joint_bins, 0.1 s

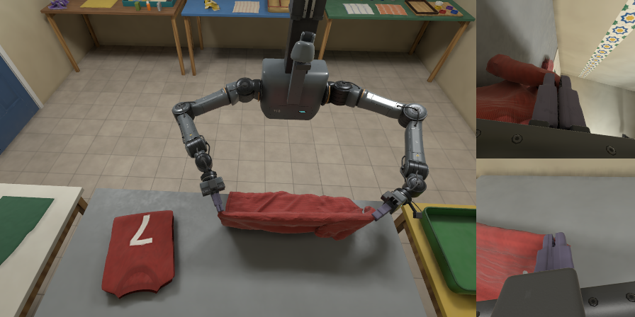R joints 62 69 -58 102 -27 -8 84, 676 -319 997, 85 40 -34, 42 -91 0, 2. L joints 96 64 -111 83 3 37 -3, 674 297 996, 56 -80 -21, 12 -17 98, 6. Torso joints 273. Base. Camera 1201 -210 1937, -64 -4 -76, -6 100 0

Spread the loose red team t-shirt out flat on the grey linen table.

128 128 128 128 128 128 128 5 128 128 128 128 128 128 128 1 128 128 128 128
